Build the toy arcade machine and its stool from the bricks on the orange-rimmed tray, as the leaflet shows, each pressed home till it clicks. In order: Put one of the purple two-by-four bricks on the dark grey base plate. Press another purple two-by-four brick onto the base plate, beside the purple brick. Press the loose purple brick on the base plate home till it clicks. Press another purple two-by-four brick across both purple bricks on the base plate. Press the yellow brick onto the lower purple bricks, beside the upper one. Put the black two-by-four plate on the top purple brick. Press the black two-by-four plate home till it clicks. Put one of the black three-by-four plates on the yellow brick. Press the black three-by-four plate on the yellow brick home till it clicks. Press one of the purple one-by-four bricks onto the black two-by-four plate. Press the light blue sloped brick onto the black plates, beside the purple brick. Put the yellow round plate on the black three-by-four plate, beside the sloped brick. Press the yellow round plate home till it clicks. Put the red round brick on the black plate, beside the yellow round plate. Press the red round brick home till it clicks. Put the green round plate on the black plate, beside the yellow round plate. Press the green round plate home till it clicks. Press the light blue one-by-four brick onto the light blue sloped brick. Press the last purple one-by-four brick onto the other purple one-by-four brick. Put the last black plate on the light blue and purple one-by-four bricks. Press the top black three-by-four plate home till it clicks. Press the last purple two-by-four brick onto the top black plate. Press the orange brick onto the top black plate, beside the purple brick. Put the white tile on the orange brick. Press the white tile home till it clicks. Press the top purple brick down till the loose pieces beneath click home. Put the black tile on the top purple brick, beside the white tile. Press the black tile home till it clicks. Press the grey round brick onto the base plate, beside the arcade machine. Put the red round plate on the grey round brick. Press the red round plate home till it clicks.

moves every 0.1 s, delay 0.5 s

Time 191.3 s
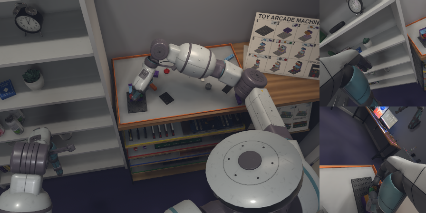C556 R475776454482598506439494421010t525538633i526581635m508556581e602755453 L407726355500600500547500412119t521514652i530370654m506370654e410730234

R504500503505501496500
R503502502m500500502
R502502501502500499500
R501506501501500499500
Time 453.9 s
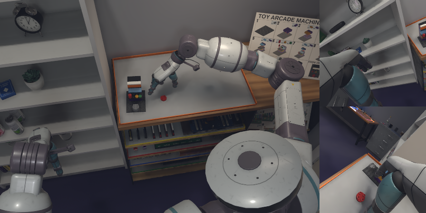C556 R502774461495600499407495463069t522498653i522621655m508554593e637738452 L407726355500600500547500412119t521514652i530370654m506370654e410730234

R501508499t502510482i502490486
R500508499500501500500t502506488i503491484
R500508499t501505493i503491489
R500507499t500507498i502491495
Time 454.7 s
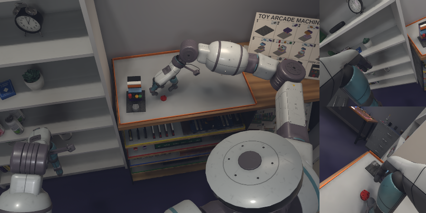C556 R503780460495600499407495465030t524523635i524593638m508554593e639741451 L407726355500600500547500412119t521514652i530370654m506370654e410730234

R500505500t500499500
R500505500t500501500i500498500e500498500
R500505500t500503500
R500504500t500501499i500498499
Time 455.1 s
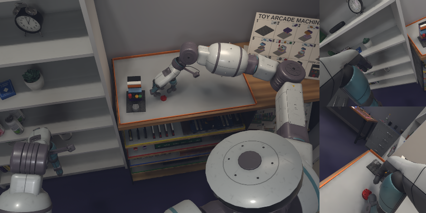C556 R503783459495600499407495465015t524533634i526583635m508554593e639742451 L407726355500600500547500412119t521514652i530370654m506370654e410730234

R500505500t500501500i500499500
R500505500
R500504500t500502499i500498499m500500498
R500503500t500501500i500501500m500500501
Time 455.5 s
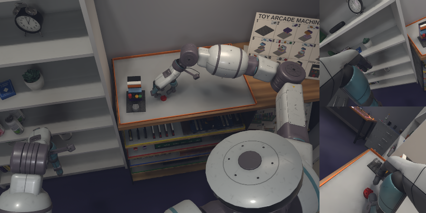C556 R503785459494600499406494465013t524534633i526580635m508554593e640742451 L407726355500600500547500412119t521514652i530370654m506370654e410730234

R500503500t500501500i500501500m500500501
R500503500
R500503500
R500503500
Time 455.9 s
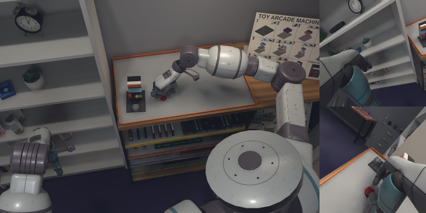C556 R503787459494600499406494465011t524535633i526579635m508554592e640743451 L407726355500600500547500412119t521514652i530370654m506370654e410730234

R500503500
hold
R500502500
hold
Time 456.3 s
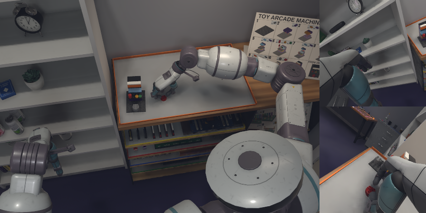C556 R503788459494600499406494465010t524536633i526580635m508554593e640744451 L407726355500600500547500412119t521514652i530370654m506370654e410730234

hold
hold
Rt500501500i500499500
R501500500m500500499
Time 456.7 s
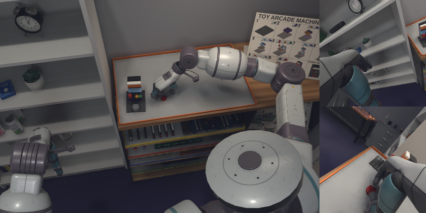C556 R503789459494600499406494465010t524536633i526580635m508554593e640744451 L407726355500600500547500412119t521514652i530370654m506370654e410730234

Rt500503499i500497499m500500496
R501502500t500499500i500500501m500501500
R500503499t500501500i500498500m500500499
R500504500t500500501i500501501m500500502
R500503500
R500503500i500501500
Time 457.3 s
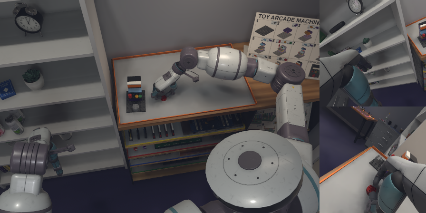C556 R503790459494600499406494465009t524537633i526579635m508554592e640744451 L407726355500600500547500412119t521514652i530370654m506370654e410730234

R500502500m500500501
R500502500
hold
hold
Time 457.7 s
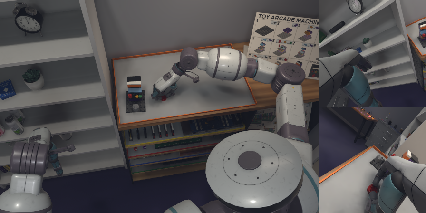C556 R503791459494600499406494465008t524538634i526579636m508554592e640745451 L407726355500600500547500412119t521514652i530370654m506370654e410730234

Rt500503500i500497500
Rt500504500i500495500
R500501500t500504500
Rt500499500i500499500
R500501500t500502498i500498498m500500498
Rt501503498i501496498m500499496
hold
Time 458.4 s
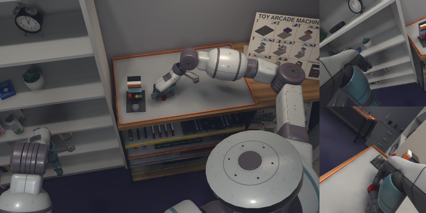C556 R503791459494600499406494465006t524539633i526577635m508554593e640745451 L407726355500600500547500412119t521514652i530370654m506370654e410730234

Rt500503499i500497499m500500496
Rt500502499i500498499m500500496
hold
Rm500501497
Rm500501499
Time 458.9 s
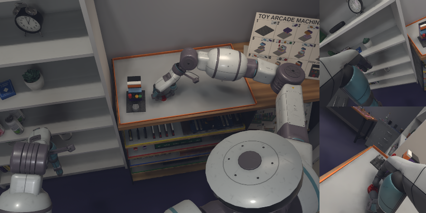C556 R503791459494600499406494466006t524539633i526577635m509554590e640745451 L407726355500600500547500412119t521514652i530370654m506370654e410730234

hold
R500500500
R499498499
R498496498500501500500
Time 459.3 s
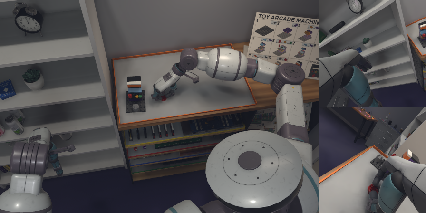C556 R503791459494600499406494465006t524539633i526577635m509554585e640745451 L407726355500600500547500412119t521514652i530370654m506370654e410730234

R495495493500504500500
R491497488500506500500
R488499484500508500500
R487500483500509500500
R487500483500509500500
R487500483501509500500e495491501
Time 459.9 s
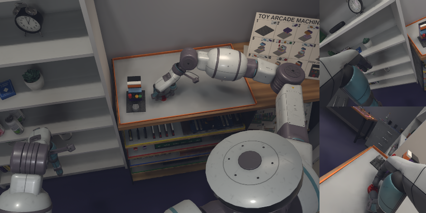C556 R503790459494600499406494466006t524539633i526577635m509555585e640745451 L407726355500600500547500412119t521514652i530370654m506370654e410730234

R487500483501509500500i500497499e493490502
R488499484500509501500i500498499e494492501
R491501487500507501500i500497499m500500499
R493499491500505501500t500503499
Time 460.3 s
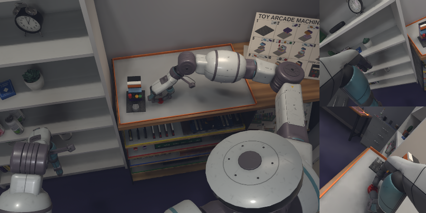C556 R498790453495600499403495477006t524539633i526577635m509555585e638743451 L407726355500600500547500412119t521514652i530370654m506370654e410730234

Rm500500498
R498500498t500502499i500498499m500500499
Rm500500501
hold
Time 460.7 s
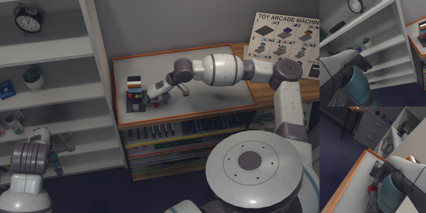C556 R493790446495600500401495490006t524539633i526577635m509555585e635740452 L407726355500600500547500412119t521514652i530370654m506370654e410730234

hold
R498496500
R494491500
R488485499
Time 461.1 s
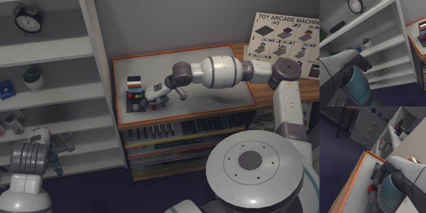C556 R492790444494600501400494493006t524539633i526577635m509555583e634740452 L407726355500600500547500412119t521514652i530370654m506370654e410730234

R484482499
R481483498
R478486498501501500500e477488502
R476491498
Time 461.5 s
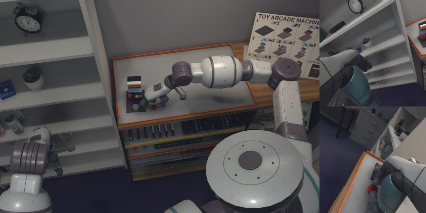C556 R491788444494600501400494493006t524539633i526577635m509555585e633739452 L408726355500600500547500412119t521514652i530370654m506370654e410730234

R475495497
R477500498
R479501499
R483501499
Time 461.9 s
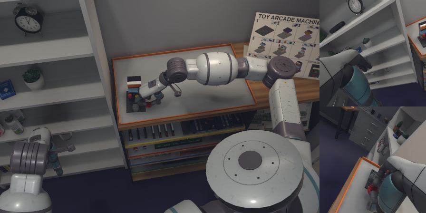C556 R483782444494600501400495493006t524539633i526577635m509555585e626736453 L407726355500600500547500412119t521514652i530370654m506370654e410730234

R487502498
R491502499
R495503499
R498503500
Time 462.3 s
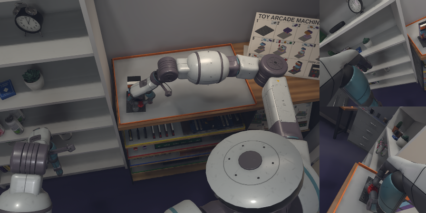C556 R474781443495600501400495494006t524539633i526577635m509555585e616735454 L407726355500600500547500412119t521514652i530370654m506370654e410730234

hold
R500500500
Re500496500
hold
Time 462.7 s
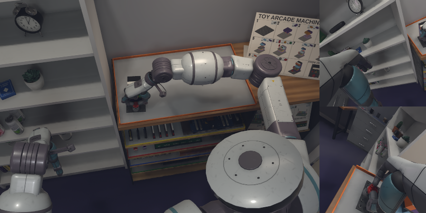C556 R470781443494600501400495494006t524539633i526577635m509555585e612735454 L407726355500600500547500412119t521514652i530370654m506370654e410730234

hold
hold
R500502500
R500503500500501500500
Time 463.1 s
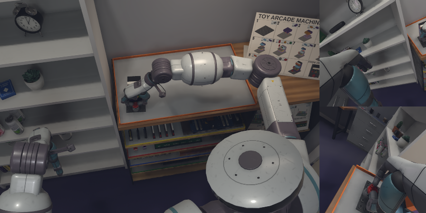C556 R470782443494600501400494494006t524539633i526577635m509555585e612735454 L407726355500600500547500412119t521514652i530370654m506370654e410730234

R500504500
R500503500
R500503500
R500503500
R500503500
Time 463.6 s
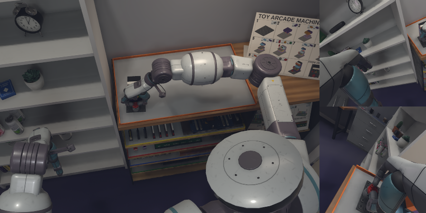C556 R470782443494600501400494494006t524539633i526577635m509555585e612735454 L407726355500600500547500412119t521514652i530370654m506370654e410730234

hold
R500502500
R500503500
hold
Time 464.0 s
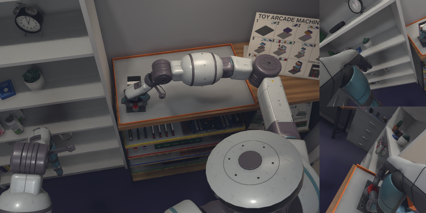C556 R470784443494600501400494494006t524539633i526577635m509555585e612736454 L407726355500600500547500412119t521514652i530370654m506370654e410730234

Rt501502500
Rt501503500i501497499m500500499
Rm500500498
Ri501496499m500500497
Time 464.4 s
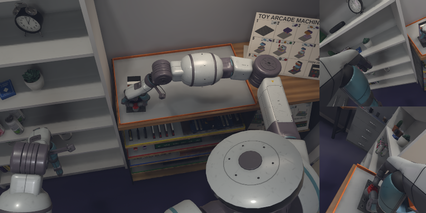C556 R470784443494600501400494494006t524539633i526577635m509555585e612736454 L408726355500600500547500412119t521514652i530370654m506370654e410730234

R500502500t501504499m500500497
R500500500m500501497
R500499500t500502499i500498499m500500499
Rt500500499i500500499m500500502
Rt500499500i500501500
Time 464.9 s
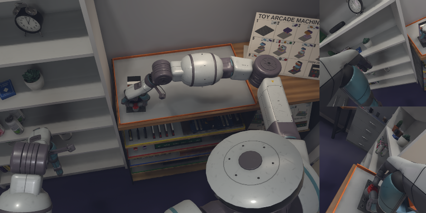C556 R470784443494600501400494495006t524539633i527577635m509555583e612736454 L408726355500600500547500412119t521514652i530370654m506370654e410730234

hold
Rt500498500i500502500
Rt500495500i499505500m500499505
Rm500500507
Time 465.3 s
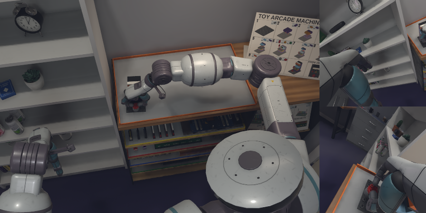C556 R470784443494600501400494494006t524539633i527577635m509555582e612736454 L407726355500600500547500412119t521514652i530370654m506370654e410730234

Rm500500507
Rm500500505
Rm500500503
R500497500m500500502
R501491500501500499500
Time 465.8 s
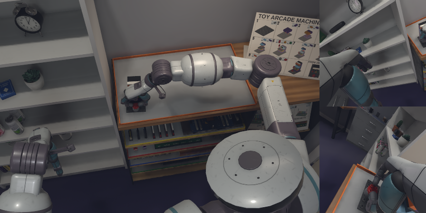C556 R470784443494600501400494494012t524535633i526581635m509554587e612736454 L407726355500600500547500412119t521514652i530370654m506370654e410730234

R504488501502500497500
R507490501504500494500
R509494502505500492500
R508497501505500492500e494483499
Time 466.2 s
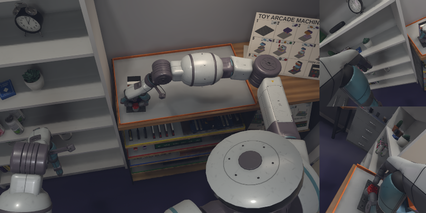C556 R470783443494600501400494494014t524534633i526582635m509554592e612736454 L407726355500600500547500412119t521514652i530370654m506370654e410730234

R507500501504500493500e495486499
R506501501504500494500e495489499
R505501501503500495500e496492499
R504503501
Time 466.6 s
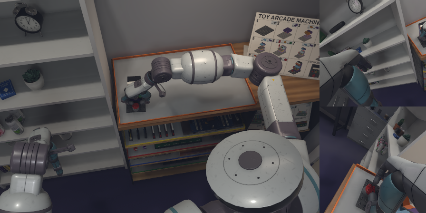C556 R472780443501600506400501494014t524534633i526583635m509554593e611731454 L408726355500600500547500412119t521514652i530370654m506370654e410730234

R502503500501500498500
hold
hold
hold
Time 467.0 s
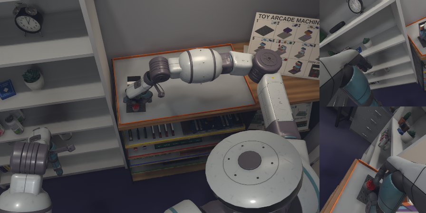C556 R475780444509599511401510495014t524534633i526583635m509554593e609726454 L407726355500600500547500412119t521514652i530370654m506370654e410730234

R500502500
R500504499
R500506499
R500507499
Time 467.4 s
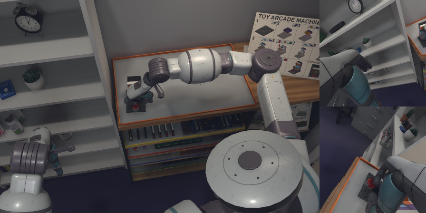C556 R476781444511599512401512495014t524534633i526583635m509554593e609726454 L407726355500600500547500412119t521514652i530370654m506370654e410730234

R500508500
R500508500
R500510500
R500511500
Ri500501502
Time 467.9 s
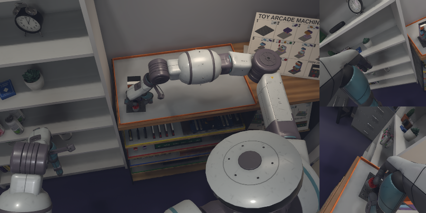C556 R476782444511599512401512495014t524534633i526582635m509554593e609727454 L407726355500600500547500412119t521514652i530370654m506370654e410730234

hold
Ri499502503
Ri499503503
hold
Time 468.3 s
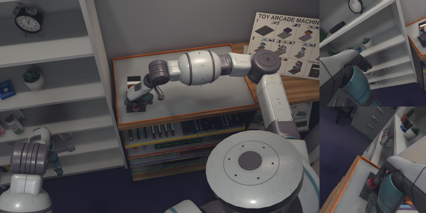C556 R476784444510599512401511495013t524534633i526581633m509554593e609728454 L408726355500600500547500412119t521514652i530370654m506370654e410730234

Ri499504503
Ri499504504
R501507499
R501504499i499504504
R501501499
R501498500i499504503
R500497500i499504503
hold
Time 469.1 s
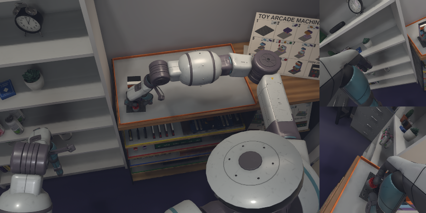C556 R476784444509599512401510495013t524534633i526581634m509554593e609729454 L408725355500600500547500412119t521514652i530370654m506370654e410730234

Ri500502501
Ri500500499
hold
R500499500i500499498e501497500
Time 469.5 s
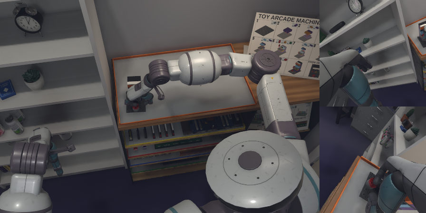C556 R476783444511599512401511495015t524534633i525584637m509554593e609728454 L408726355500600500547500412119t521514652i530370654m506370654e410730233

R500492500i501497498e499492499
R501483499e501490499
R504472494499500501500e506488499
R510468487498500502500t500498500i500502500e511488499
R515461480497500503500t500494500i499506500e517483498
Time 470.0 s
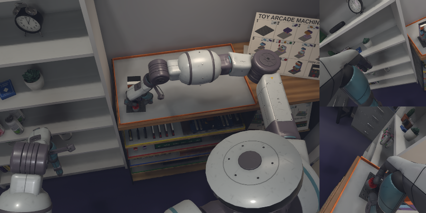C556 R476782444511599512401512495015t524534633i525585637m509554593e609727454 L407726355500600500547500412119t521514652i530370654m506370654e410730233

R519460474496500503500t500491501i499509500
R521459471495500503500t499489505i498510504
R521461472495500503500t496490509i498507507
R519464474495500503500t497494508i498505507e520488497
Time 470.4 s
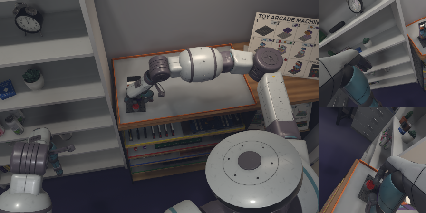C556 R477773441510599511401510495015t524534633i526583635m509554593e611723453 L407726355500600500547500412119t521514652i530370654m506370654e410730233

R518467476496500503500i498504505e517486496
R515472479496500502500t499499502i499503503
R512477482497500502500
R508484488497500501500t500499501
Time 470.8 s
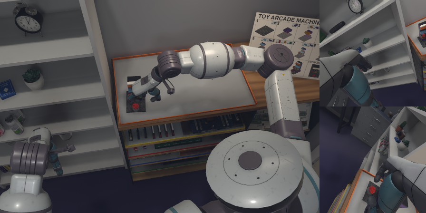C556 R485757430505600506400505494032t523522638i524594639m509554593e619717452 L408726355500600500547500412119t521514652i530370654m506370654e410730234

R506489492498500501500t502499500
R503495497
hold
R500500500
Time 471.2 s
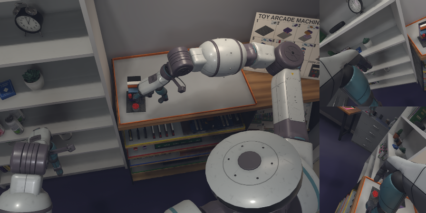C556 R491745421501600502400501494037t521519643i522599645m509554593e625713451 L408725355500600500547500412119t521514652i530370654m506370654e411730233

hold
hold
hold
hold
